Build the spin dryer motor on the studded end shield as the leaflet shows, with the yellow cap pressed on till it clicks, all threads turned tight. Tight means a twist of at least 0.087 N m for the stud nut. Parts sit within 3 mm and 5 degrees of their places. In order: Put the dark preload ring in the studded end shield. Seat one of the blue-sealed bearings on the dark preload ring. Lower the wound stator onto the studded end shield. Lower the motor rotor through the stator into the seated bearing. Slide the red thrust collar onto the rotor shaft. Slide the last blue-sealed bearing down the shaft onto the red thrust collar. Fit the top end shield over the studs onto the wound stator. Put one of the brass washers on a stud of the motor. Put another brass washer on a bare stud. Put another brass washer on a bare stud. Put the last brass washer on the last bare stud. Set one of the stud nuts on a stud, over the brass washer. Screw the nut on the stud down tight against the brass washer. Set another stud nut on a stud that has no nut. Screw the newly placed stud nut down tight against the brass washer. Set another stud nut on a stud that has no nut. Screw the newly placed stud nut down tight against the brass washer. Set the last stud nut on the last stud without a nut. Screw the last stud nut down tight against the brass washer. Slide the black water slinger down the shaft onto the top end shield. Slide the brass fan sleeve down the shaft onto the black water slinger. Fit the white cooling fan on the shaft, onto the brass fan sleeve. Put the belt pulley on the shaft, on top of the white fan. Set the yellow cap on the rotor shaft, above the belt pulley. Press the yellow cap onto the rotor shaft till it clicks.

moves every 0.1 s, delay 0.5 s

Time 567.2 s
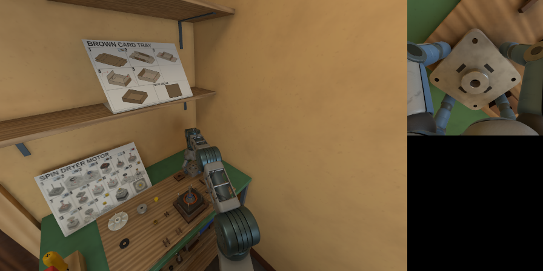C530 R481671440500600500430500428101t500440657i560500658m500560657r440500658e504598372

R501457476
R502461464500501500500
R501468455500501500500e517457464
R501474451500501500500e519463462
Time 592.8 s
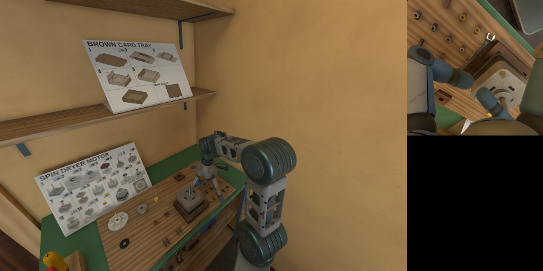C530 R503650384494599508420500440012t500484628i624500638m500516628r377500639e536557319

R503523501
R501512500501499500500
hold
R500500500
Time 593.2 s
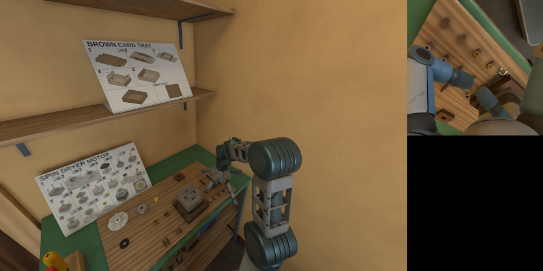C530 R518663388490599510425499434012t500484628i624500638m500516628r376500638e542558324

hold
R500502500m500499499
R500510500t500502499i498500502m500497498r502500501
R500519499t500501500i500500499m500499500r500500499
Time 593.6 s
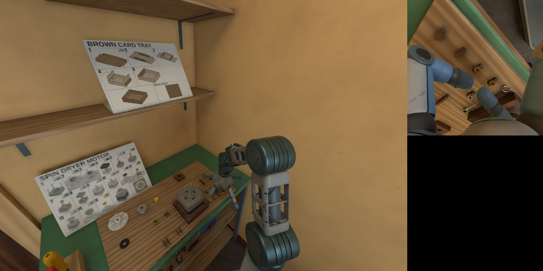C530 R520671389489599511427500432012t500484628i624500638m500516628r376500638e542560329

R500520500t500501499i499500501m500498499r502500501
R500516500t500500501i501500499m500500501r498500499
R500509500r499500500
hold
hold
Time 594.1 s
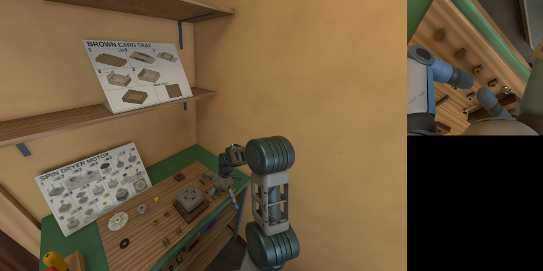C530 R520672389489599512426500432012t500484628i624500638m500516628r376500638e542560330

hold
Rt500505500m500495500
Rr500500499
Rt500506500m500495500
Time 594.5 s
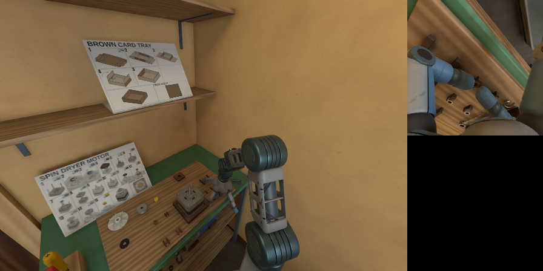C530 R520680389490599511426500432010t500485628i623500639m500514627r376500638e541563334

Rt500501499m500499499
Rt500501498i499500501m500497497r501500501
Rt500501497i496500503r504500503
R500496499t500502498i495500505r505500505
R500487499i494500505r506500505
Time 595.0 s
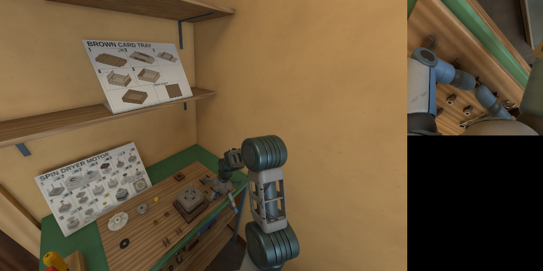C530 R520680389490599511426500432003t500489628i624500638m500511628r376500639e540563334

R498476500500499500500i493500505r507500505
R495467500499498499500
R487463500498496498500i495500504r505500504
R476463499497494497500i495500504r505500504
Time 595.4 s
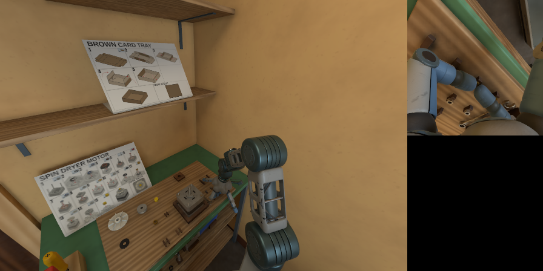C530 R520680389490599511426500432003t500489628i623500639m500511628r377500639e541563334

R466466498497493497500
R459470497497493497500i498500501r502500501e485500500
R456474497496493496500
R455477497496493496500
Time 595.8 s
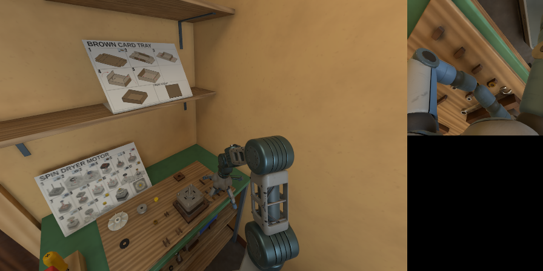C530 R519670389490599511427500431002t500489628i615500645m500511628r385500645e541560328

R455482497497493497500t500502499i499500501r501500501
R458490497498493497500
R469501498498495498500
R481512499498496498500
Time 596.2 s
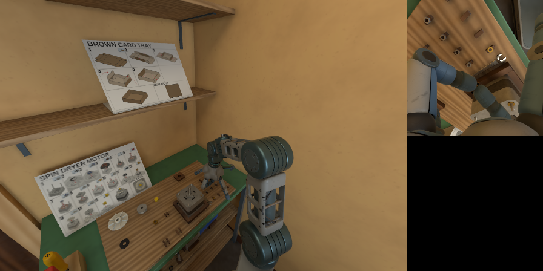C530 R506655388493600507434501425002t500489628i611500649m500511628r389500649e537558325

R492513500i501500499m500496497r499500499
R498507500500499500500
hold
Ri499500500r501500500
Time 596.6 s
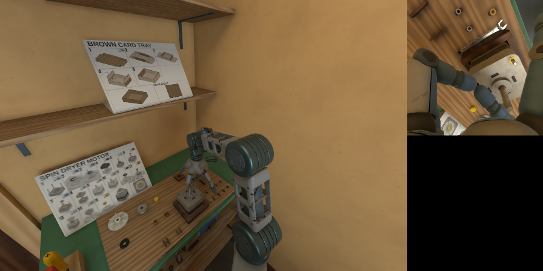C530 R487647387498600502442501418002t500490628i610500649m500511628r390500649e526559329

hold
R499501500
R499503500
R499505500
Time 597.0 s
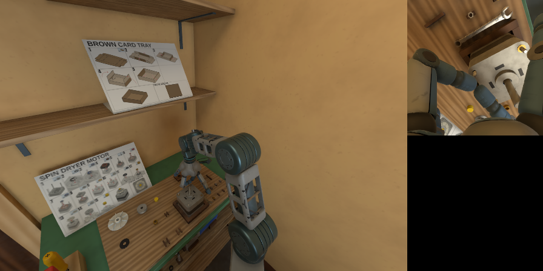C530 R482652386500600500445500416002t500489628i610500649m500511628r390500649e522560332

R499505500
R500505500
R500506500
R500506500
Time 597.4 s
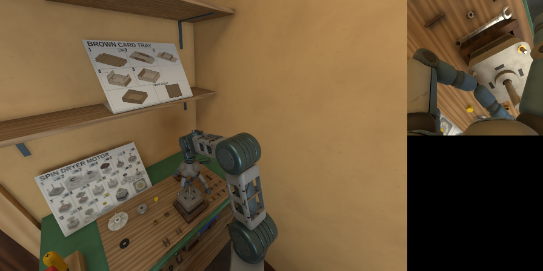C530 R482652386500600500445500416002t500489628i609500649m500511628r391500649e522560332

R500505500
R500505500
R500506500
R500506500
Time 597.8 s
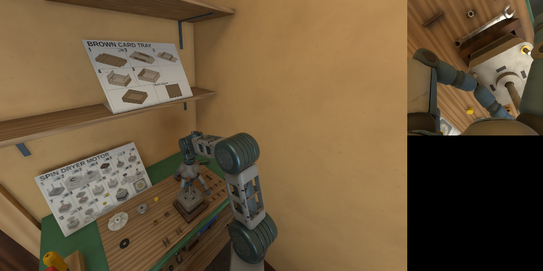C530 R482654386500600500445500416002t500489628i609500649m500511628r391500649e521561332

R500506500
R500506500
R500506500
hold
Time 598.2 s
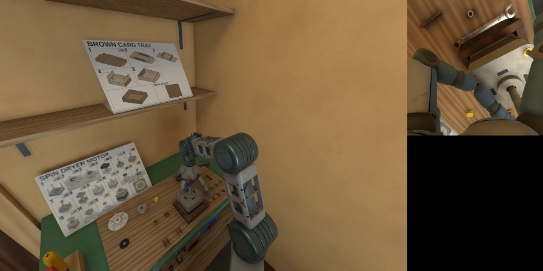C530 R482657386500600500445500416002t500489628i609500649m500511628r391500649e520561333

hold
hold
Rt500501499m500498498
Rt500501500m500499500
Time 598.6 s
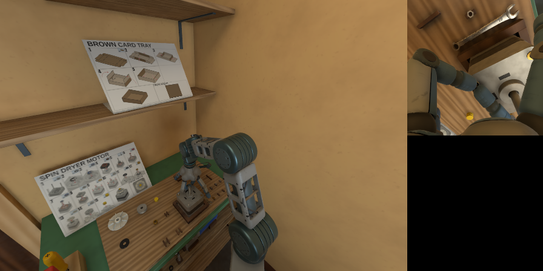C530 R482659386500600500445500416002t500489628i609500649m500511628r391500649e520562334

Rt500498500m500502500
R499499500t500496500m500504500
R499490500t500495500m500505500
R500479500
R504468499501500501500t500498500i506500496r494500496
R508465499501501502500t500500499i509500494r491500494
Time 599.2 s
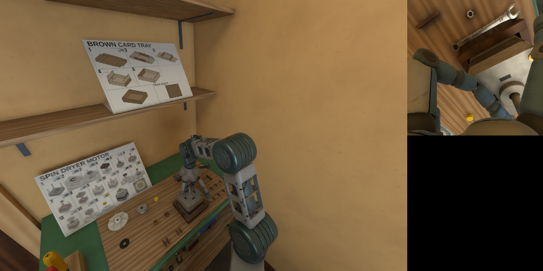C530 R482660386500600500445500416002t500489628i609500649m500511628r391500649e520562334

R522478497501501503500i512500492m500500499r488500492
R535497496502501503500i509500493r491500493
R540514495502501503500i506500495r494500495
R538524495502501504500i503500497r497500497
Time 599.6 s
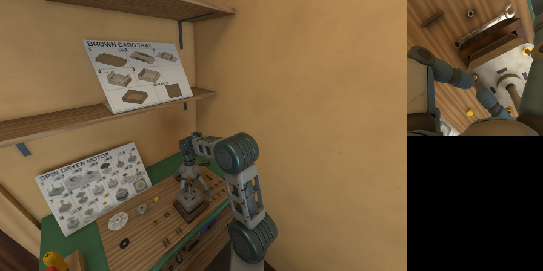C530 R482654386500600501445500416012t500484628i609500649m500515628r391500649e521561333

R536530495502501504500i502500498r498500498
R535532495502501503500
R528532496502501503500
R520531497502501503500
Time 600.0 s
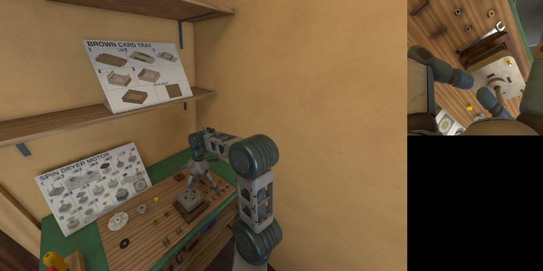C530 R493647385495600504444501417012t500484628i621500641m500516627r379500641e530558325

R512526498502501502500
R506520499502501501500
R502511499
hold
